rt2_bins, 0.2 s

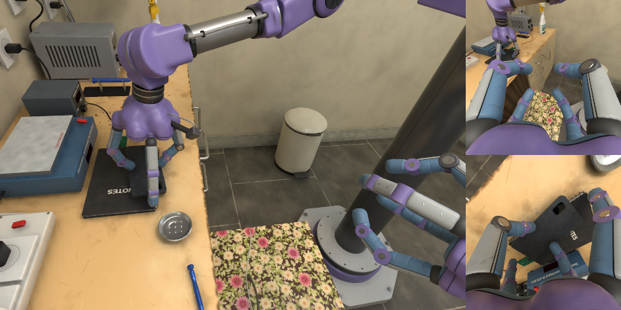R 800 -269 791, 15 -4 -99, 97 -21 16, 49, tips 0 -35 177, 115 0 177, 0 34 177, -115 0 177. L 553 124 958, 0 -96 -28, -71 -20 68, 68, tips 0 44 179, 43 0 179, 0 -44 179, -43 0 179. Camera 903 209 1264, -44 -58 -68, -84 54 8

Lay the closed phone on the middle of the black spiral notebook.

0 128 128 128 128 128 128 234 128 129 128 128 128 128 128 128 128 128 128 128 128 128 128 128 128 128 166 128 128 128 128 128 128 128 128 128 128 128 128
